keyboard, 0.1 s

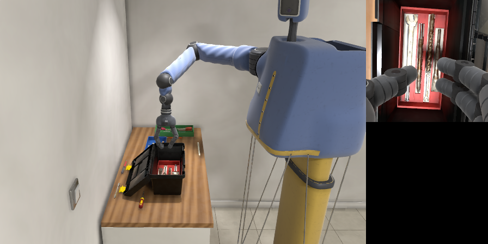R -86 830 1616, 0 98 -21, -100 0 0, 25, tips 0 -24 177, 15 22 178, -15 23 178. Base. Camera 1061, 1 39 92, 100 -1 0

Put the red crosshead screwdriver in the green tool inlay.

> a17 f1 s13 i1 z3
